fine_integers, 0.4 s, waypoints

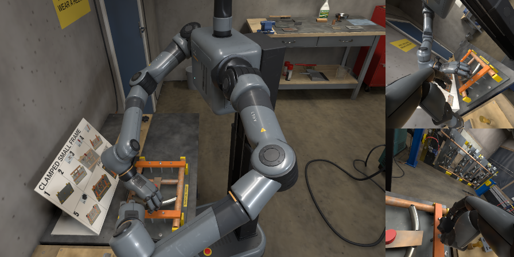R 403 218 134, -2 0 -100, -66 75 1, 36, tips 17 21 123, 26 75 125, 6 72 125, -14 66 121. L 465 384 247, 23 -25 -94, 19 96 -21, 80, tips 17 1 124, 28 -95 125, 6 -95 125, -17 -95 121. Base. Camera 403 847 912, -21 -77 -60, -96 29 -3
40269,21767,13353,11113,-29229,-79,3593,1706,2105,12337,2613,7540,12481,560,7154,12463,-1428,6604,12126,46465,38380,24746,2433,28580,-3451,7976,1677,130,12367,2798,-9500,12484,560,-9491,12462,-1691,-9503,12100,0,0,0

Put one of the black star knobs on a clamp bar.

40357,21844,11744,11158,-29273,-241,2118,2297,6019,10827,2411,4818,11674,560,5757,11966,-1445,6597,12129,46459,38246,24804,2436,28579,-3447,7959,1689,140,12316,2840,-9515,12483,560,-9510,12463,-1734,-9480,12102,24,-4,-1
